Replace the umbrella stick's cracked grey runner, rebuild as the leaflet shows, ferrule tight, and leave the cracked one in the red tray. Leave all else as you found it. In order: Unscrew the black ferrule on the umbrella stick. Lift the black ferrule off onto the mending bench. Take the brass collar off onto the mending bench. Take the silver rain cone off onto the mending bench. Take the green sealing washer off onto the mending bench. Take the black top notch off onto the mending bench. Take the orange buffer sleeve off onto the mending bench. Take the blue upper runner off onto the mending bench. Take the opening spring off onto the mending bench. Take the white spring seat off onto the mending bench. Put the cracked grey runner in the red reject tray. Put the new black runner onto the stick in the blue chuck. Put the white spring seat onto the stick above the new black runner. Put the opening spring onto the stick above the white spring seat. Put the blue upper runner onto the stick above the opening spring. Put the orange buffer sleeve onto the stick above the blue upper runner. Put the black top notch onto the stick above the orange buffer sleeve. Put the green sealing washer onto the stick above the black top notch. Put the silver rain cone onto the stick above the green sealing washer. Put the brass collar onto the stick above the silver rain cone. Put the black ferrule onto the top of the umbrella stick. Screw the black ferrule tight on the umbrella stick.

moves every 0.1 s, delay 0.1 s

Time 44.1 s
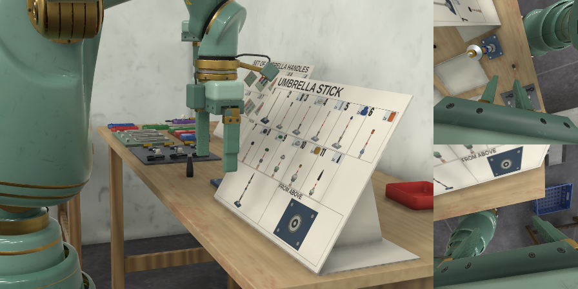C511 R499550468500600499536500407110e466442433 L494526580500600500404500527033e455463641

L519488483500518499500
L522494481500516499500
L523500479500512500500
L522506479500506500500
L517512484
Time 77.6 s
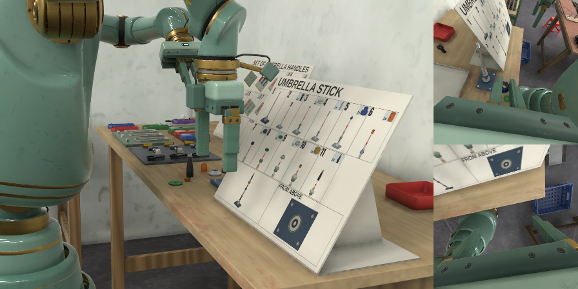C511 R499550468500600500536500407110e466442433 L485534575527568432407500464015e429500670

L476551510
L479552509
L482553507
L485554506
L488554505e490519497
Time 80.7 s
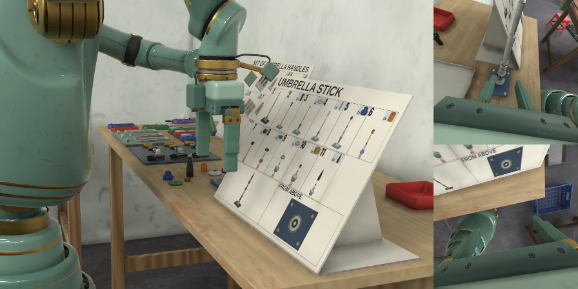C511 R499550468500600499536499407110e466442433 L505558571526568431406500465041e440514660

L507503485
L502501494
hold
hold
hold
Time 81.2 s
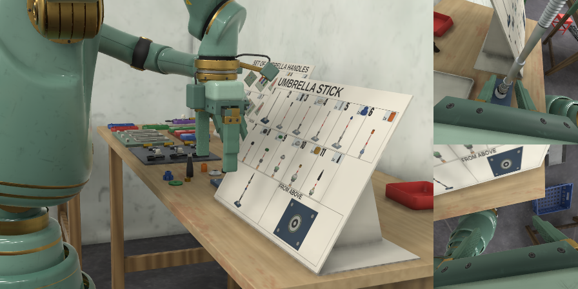C511 R499550468500600499536500407110e466442433 L510560565527568432407500464041e445515654

L500500500500500500468
hold
hold
hold
L499498500
L499491500
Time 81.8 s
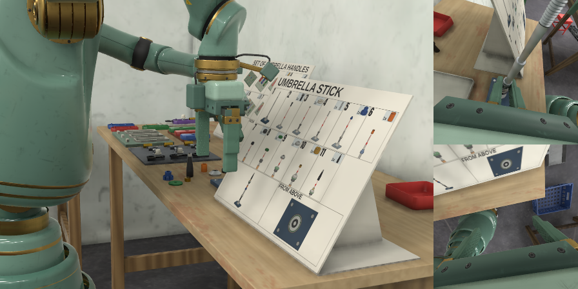C511 R499550468500600499536500407110e466442433 L510560564526568432407500464014e445515654

L500481500
L500468500
L499458500
L499452500
L499451499e505471503
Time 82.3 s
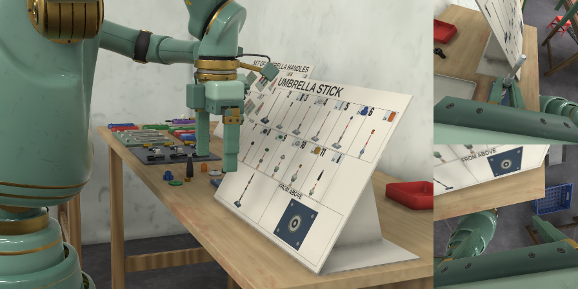C511 R499550468500600499536500407110e466442433 L510548565527568432407500464014e446509656

L499451499
L499452500
L499457500
L498464501
L491477508
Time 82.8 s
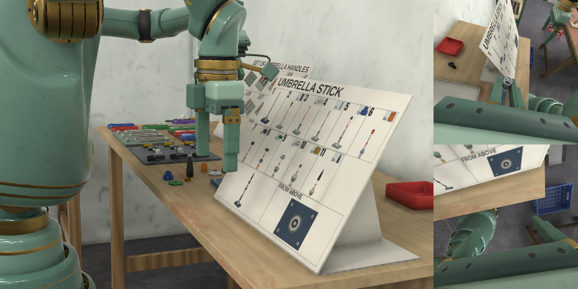C511 R499550468500600499536500407110e466442433 L510523565527568432407500464014e448495657

L483490518
L475504527
L471516532
L472526531
L474533528
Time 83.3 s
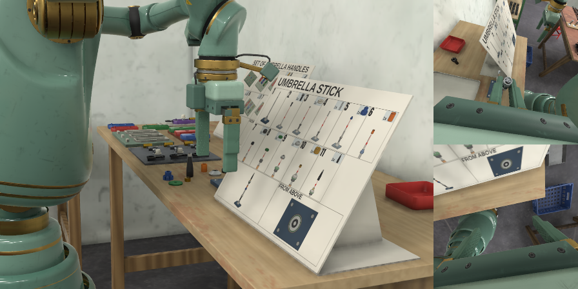C511 R499550468500600500536500407110e466442433 L500520575527568432407501464014e438494666

L476538525
L478540524
L481542522
L482544519
L484545517
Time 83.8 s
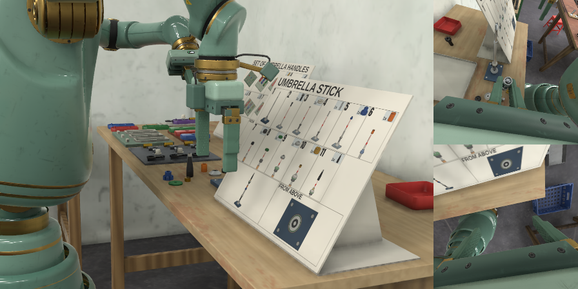C511 R499550468500600500536500407110e466442432 L488539588527568431407500464014e419503674

L485546516e480511503
L487547514
L489547512
L492548509
L494546507
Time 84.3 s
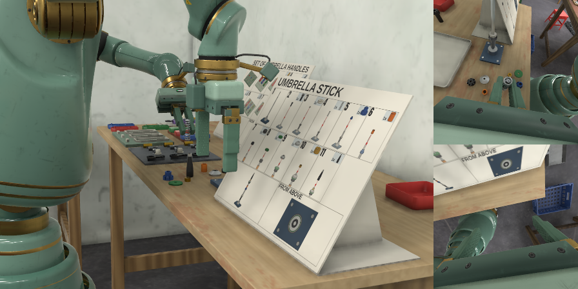C511 R499550468500600499536500407110e466442433 L481564596526568431407500464014e409511675

L496537504
L498526502
L499518501
L500513500
L500507500
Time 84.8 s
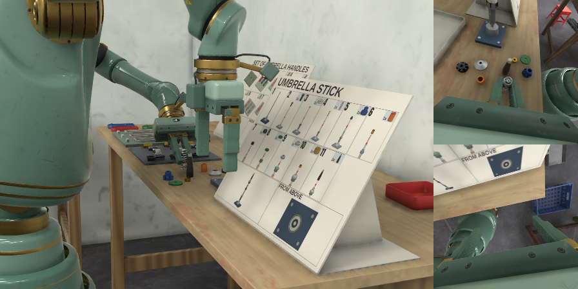C511 R499550468500600499536500407110e466442433 L479582598526568431407500464014e408518673

hold
hold
hold
L500501501501500500523
hold
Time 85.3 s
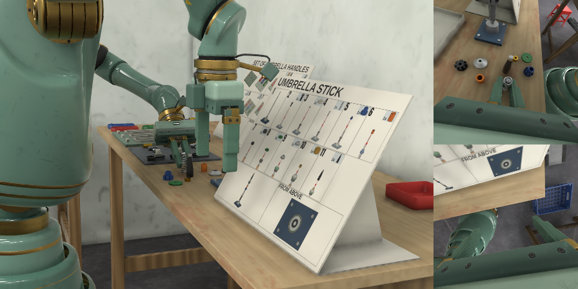C511 R499550468500600499536500407110e466442433 L479583598526568431407500464020e408519672

L500500500
hold
L499494499
L500485500
L501473500
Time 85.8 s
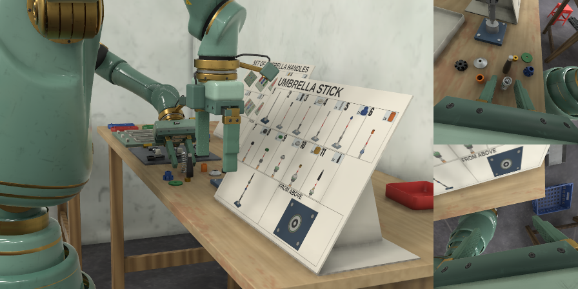C511 R499550468500600499536500407110e466442433 L479582598527568432407500464037e408519672

L502461499
L507454498
L512453497
L520461491e520486499
L530474483
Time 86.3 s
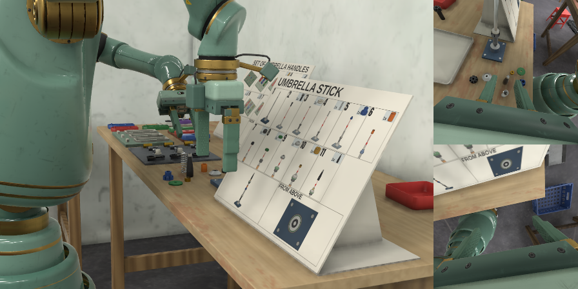C511 R499550468500600499536500407110e466442433 L483561597527568432407501464037e409511675

L536490475
L536504469
L532511465
L528513461
L524512460
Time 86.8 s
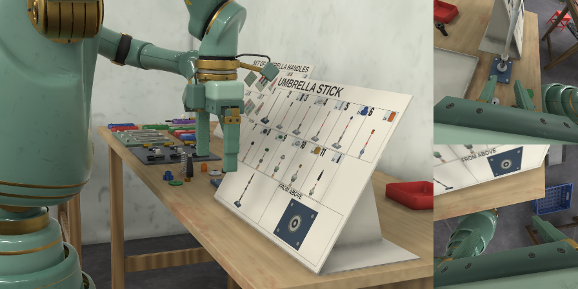C511 R499550468500600499536499407110e466442433 L501560582526568432407500465037e429513667

L521510461
L516507467
L510504476
L505502486499499500500
hold
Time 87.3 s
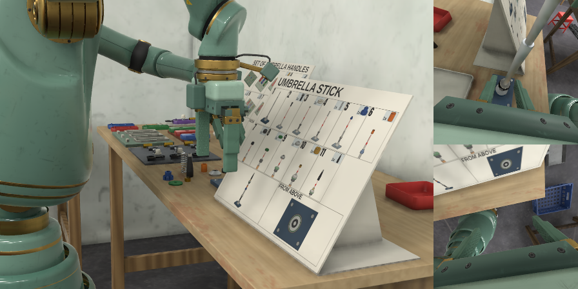C511 R499550468500600499536500407110e466442433 L510564565526568432407500464037e444517654

hold
hold
L499500500500500499475
hold
hold
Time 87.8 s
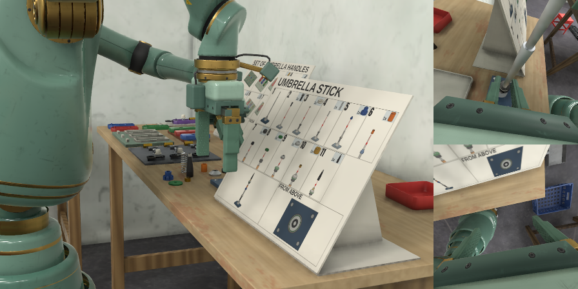C511 R499550468500600499536500407110e466442433 L510564565527568432407500464021e445518653

L500499500
L500494500
L500485499
L500473500
L500461500
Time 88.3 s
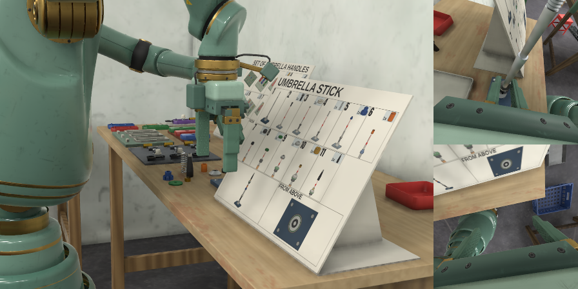C511 R499550468500600499536500407110e466442433 L510560565527568432407500464021e445517654

L499453499e507472506
L499450499
L499450500
L499449499
L499453499
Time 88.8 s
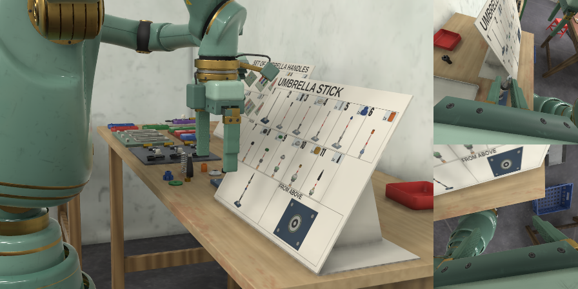C511 R499550468500600499536500407110e465443433 L510538565527568432407501463021e447503657

L500459500
L499470507
L497482518
L495497530
L494510540
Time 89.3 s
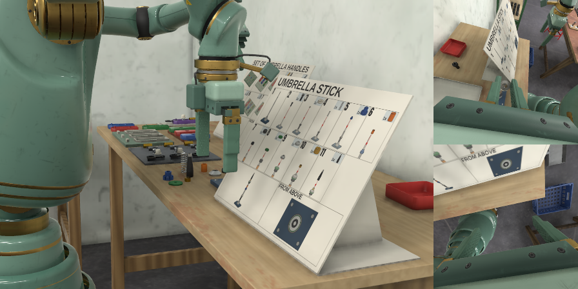C511 R499550468500600500536500407110e465443433 L509519570527568432407500464021e447494659

L494521543
L495529540
L495535536
L495539533
L496541530
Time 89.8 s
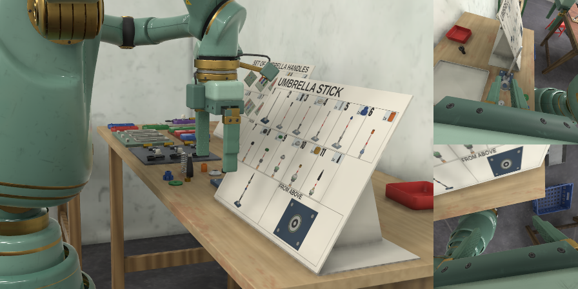C511 R499550468500600500536500407110e465443433 L507531589527568431407500464021e433501668

L496542527
L496544524501500501500
L497545522
L498546520
L498547517
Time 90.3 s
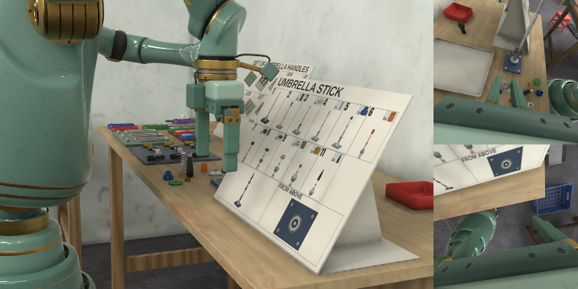C511 R499550468500600499536500407110e465443433 L504556604526568431407500464021e424510670

L498548514
L498548511
L498542507
L499532503
L500521501
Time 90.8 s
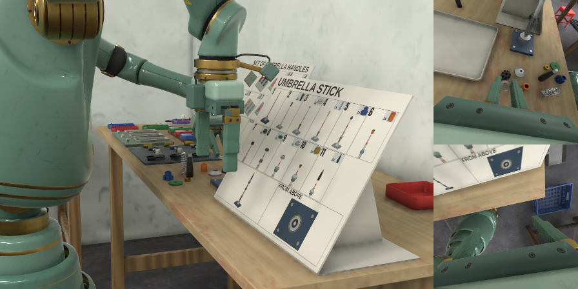C511 R499550468500600499536500407110e465443433 L504580609526568431407500464021e423521667

L500514500
L500509501
hold
hold
hold
L499500500500500500522
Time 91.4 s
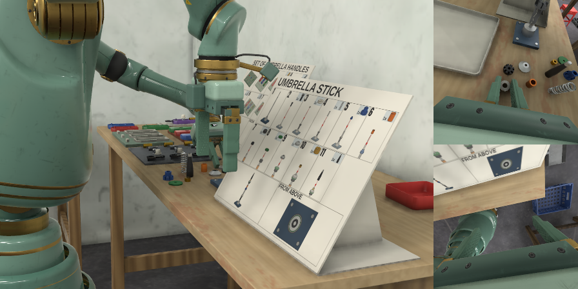C511 R499550468500600499536500407110e465443433 L504586610526568432407500464021e423524665

hold
hold
L500499500
L500494498e501494502
L500484496
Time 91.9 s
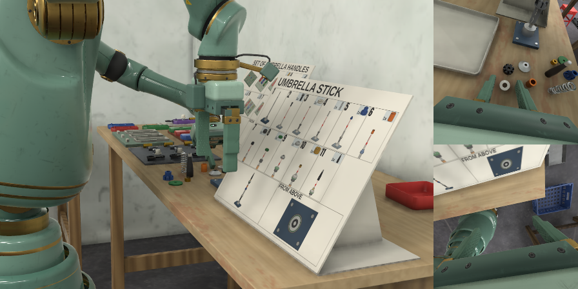C511 R499550468500600499536500407110e465443433 L503586610526568432407500464043e423524665

L500475487
L501470473
L502472460
L503477452
L504484448
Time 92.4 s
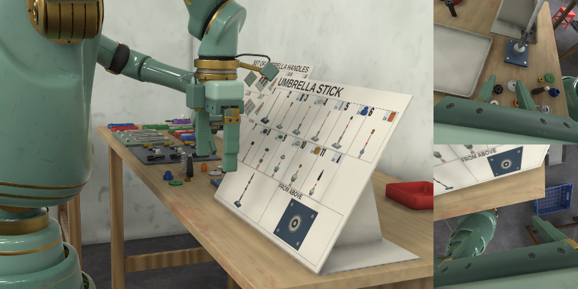C511 R499550468500600499536500407110e465442433 L504573597526568432407500464043e426519666

L505489447
L507493448
L509496452
L509498461
L507500472
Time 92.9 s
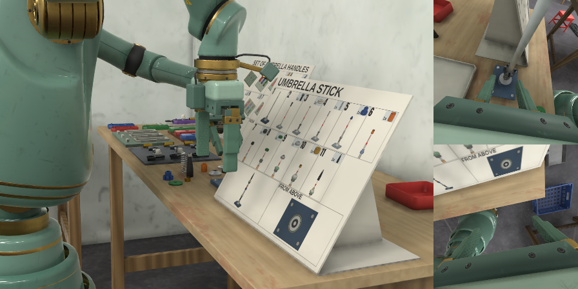C511 R499550468500600499536500407110e465442433 L508569570526568432407500464043e440520657

L504500484
hold
hold
hold
L500500500500500500470
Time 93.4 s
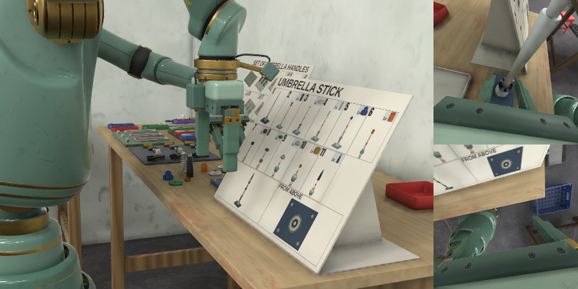C511 R499550468500600499536500407110e465442433 L510569564526568432407500464043e444521652

hold
hold
hold
L500494500
L500485500
L500473500
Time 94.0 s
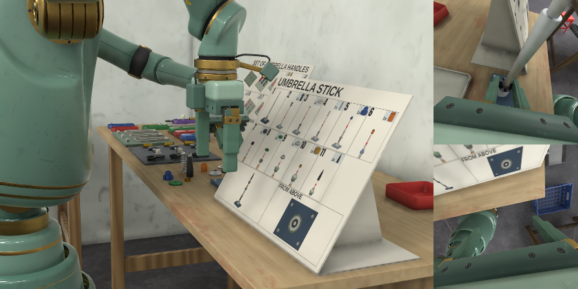C511 R499550468500600499536500407110e465443433 L510569564526568432407500464027e445521652

L500461500
L500453500
L499449500
L499448500
L499449499
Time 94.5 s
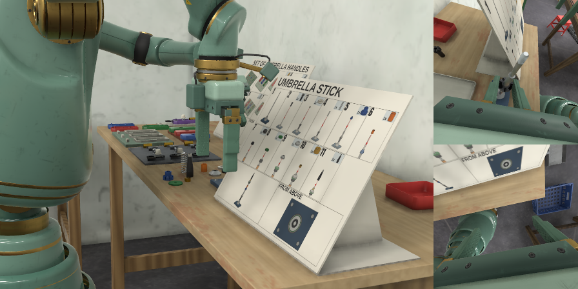C511 R499550468500600499536500407110e465442433 L510548565527568432407500464027e446510655

L499449499
L499449499e504471502
L499453500e503472501
L499459500
L502465503499500500500
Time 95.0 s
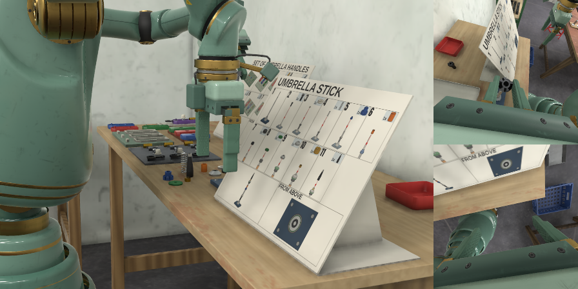C511 R499550468500600499536500407110e465442433 L510522565526569432407500464027e449496656

L505471509499498499500
L509476518500494499500
L514480527500489500500
L518484534500485500500
L520488537500484500500
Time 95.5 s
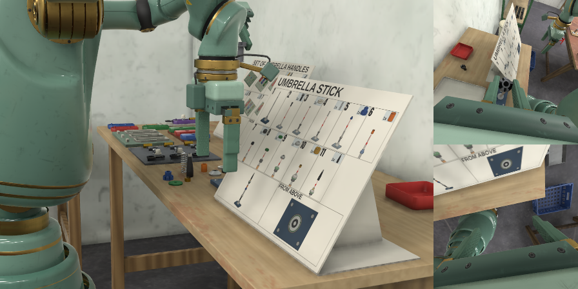C511 R499550468500600499536500407110e466442433 L513508570531568434409500458027e447488658

L520491538500484500500
L520493538500484500500
L519495538500483500500
L519496538500483500500
L518497534501486500500
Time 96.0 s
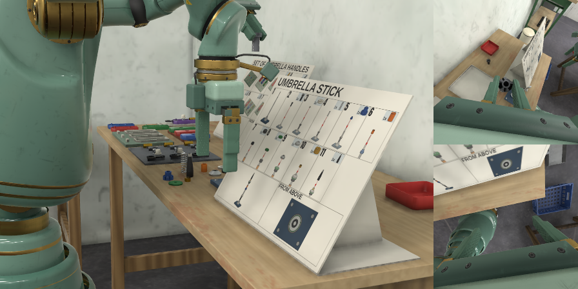C511 R499550468500600499536500407110e465442433 L524503592550568446427499431027e441485663

L515498529501491500500
L509499519500495500500
L504499509
hold
hold
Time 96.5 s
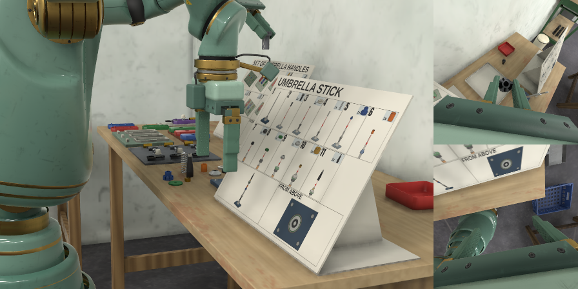C511 R499550468500600499536500407110e466442433 L531502604557568455438500421027e439484665

hold
hold
B500500499
B501499493
B504499482
B506499470
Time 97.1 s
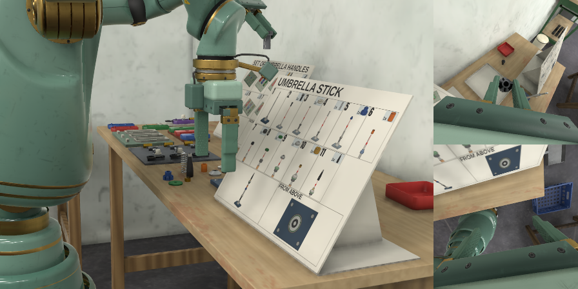C511 R498550466500600499535499406110e465442432 L532502603557568454437500422027e440484664

B508498457
B510497446
B512497437
B514496430
B515496425
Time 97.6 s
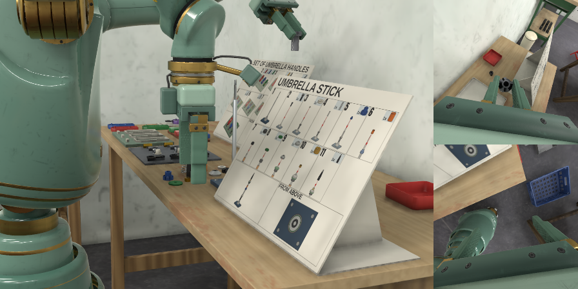C511 R489550449500600500517500401110e451442422 L547502576547568444424500435027e466484655

B515496422
B515496422
B515496424
B514496428
B513497434
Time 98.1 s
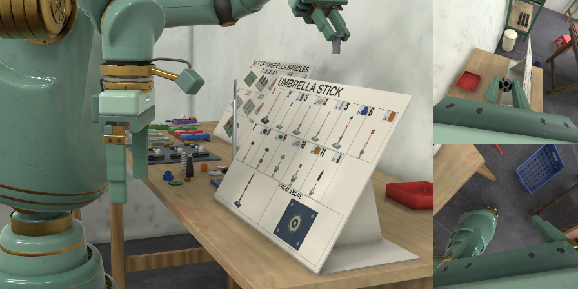C511 R471550428499600500491500400110e425442411 L560502537532568434410500457027e504484631

B511497442
B509497453
B507498465
B504499477
hold
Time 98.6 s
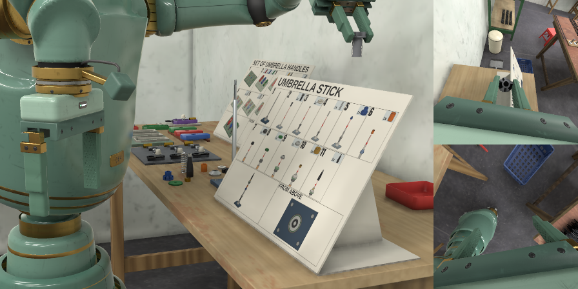C511 R454551415499600500472500404110e406442408 L562502504518568429403500475027e526484609

hold
hold
hold
hold
hold
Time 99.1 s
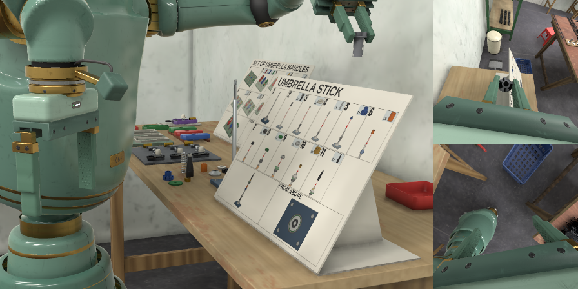C511 R453550415499600500470500404110e404442408 L562502502517568429403500477027e528484606

L510500509500496500500
L523502519500492500500
L534506529500489500500
L539510533500487500500
L540515535500486500500
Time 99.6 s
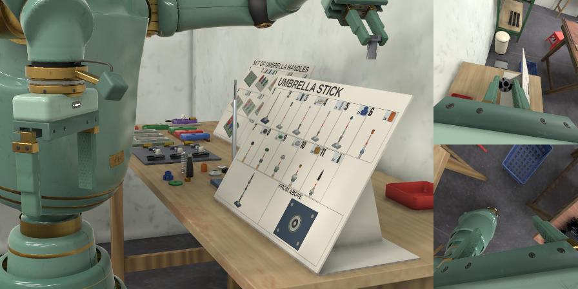C511 R453550415499600500470500404110e404442408 L573504511525568431406499465027e526485610

L539520534500486499500
L537527533500485499500
L535531532500485500500
L532536529500485500500
L529539526500485499500
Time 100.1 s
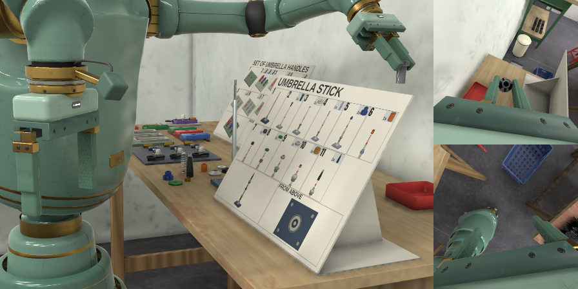C511 R453550415499600500470500404110e404442408 L593517528542568440419499442027e524490616

L526542522501486499500
L523545519501487500500
L519548516500491500500
L516550512
L513551509500498499500
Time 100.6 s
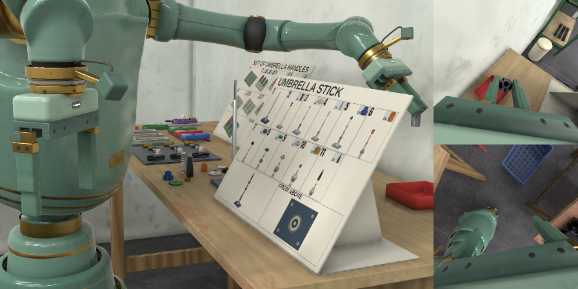C511 R453550415499600500470500404110e404442408 L605541539554568451432500426027e523500617

L510551505
L507544501
L504533499
L501518499
hold
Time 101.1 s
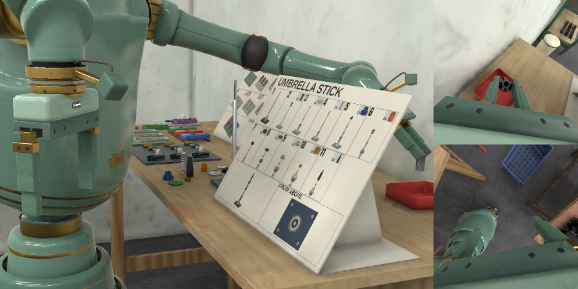C511 R453550415499600500470500404110e404442408 L609563541554568451433500426027e523512611

hold
hold
L500506500
L500514500
L500523500
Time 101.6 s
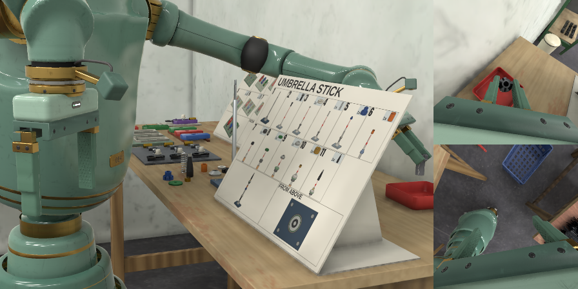C511 R453550415499600500470500404110e404442408 L609566541555568451433500426027e523513611

L499526500
L499523500
L499517501
L499513500500501500500
L500512501
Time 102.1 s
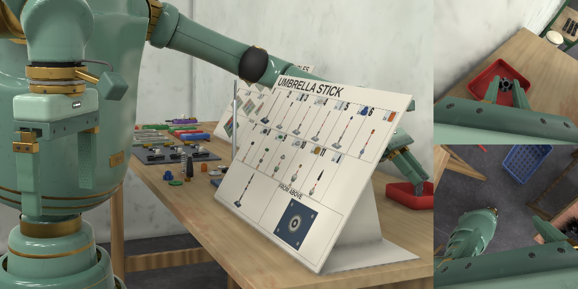C511 R453550415499600500470500404110e404442408 L609577541554568451433500426027e522519607

L500507500500500500500
hold
hold
L499502500500500501516
hold
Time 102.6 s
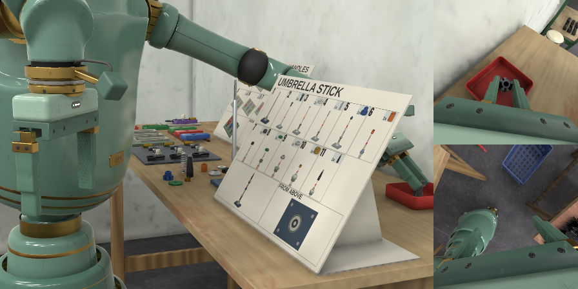C511 R453550415499600500470500404110e404442408 L609579541554568451433500426028e521521606

hold
hold
L499497500
L498489502
L496480505e501486515
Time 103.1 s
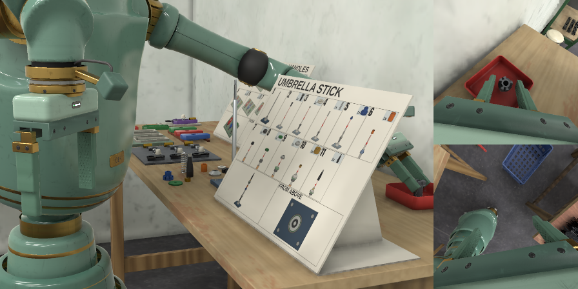C511 R453550415499600500470500404110e404442408 L609580541554568451433500426043e521521606

L487471513500502500500
L477467521500503500500
L468473529500504500500
L463483534500504500500
L461496536500504500500
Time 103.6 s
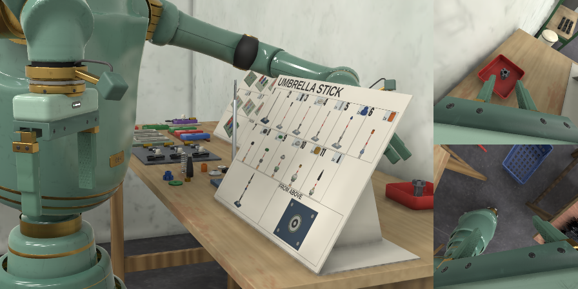C511 R453550415499600500470500404110e404442408 L598566551552568449430500429043e517512622

L463507534500504500500
L473516524500504501500
L484520514
L493515506
L497506503500500500500
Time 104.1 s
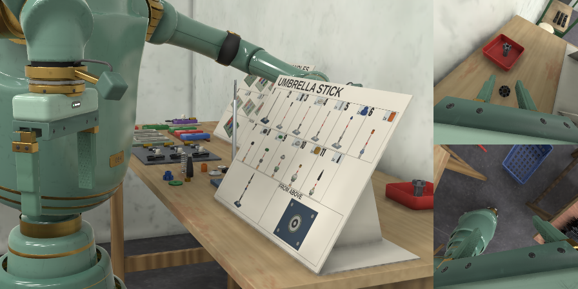C511 R453550415499600500470500404110e404443408 L585572563549568446426500432043e506510638

L499500501
hold
L499502500
L498509499
L497516499
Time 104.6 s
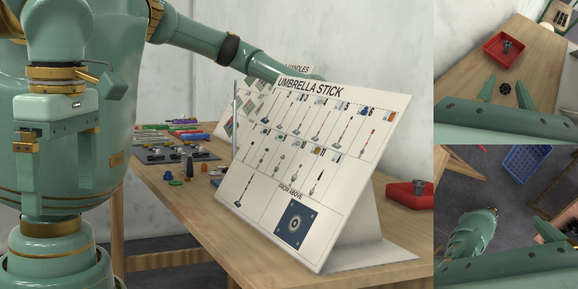C511 R453550415499600500471500404110e404442408 L584572564550568446426500432043e505511638

L497517499
L497512499
L498506500
hold
L500500500
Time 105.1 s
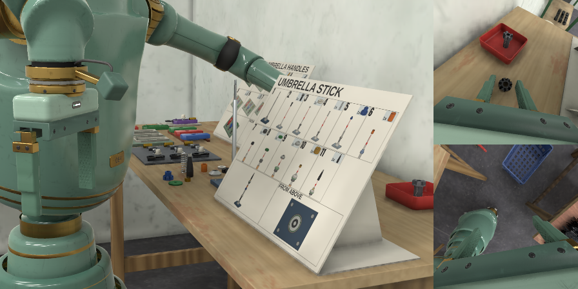C511 R453550415499600500470500404110e404442408 L583579563550568446426500432043e505514637

hold
hold
hold
L499499500500500500476
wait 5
L500489500500500500490
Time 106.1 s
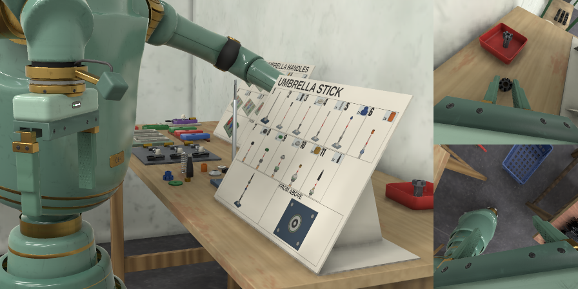C511 R453550415499600500470500404110e404442408 L583579563549568446426500432027e505514637

L500477500
L499463498
L498453496
L497446494500505500500e499477508
L495445491500509500500e501477505
